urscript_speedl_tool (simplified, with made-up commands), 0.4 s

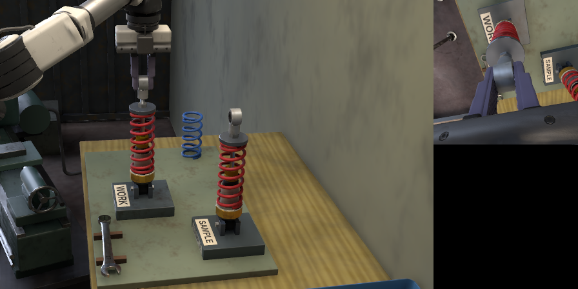R -133 485 1314, 0 100 -1, 98 0 22, 20. Base. Camera 798, 2 43 90, 100 -5 0

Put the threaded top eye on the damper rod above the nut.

speedl(in_tool([0.001, 0.000, 0.018, 0.00, 0.00, 0.00]), a=5)
rq_move(232)
set_base([0.000, 0.000, 0.000])
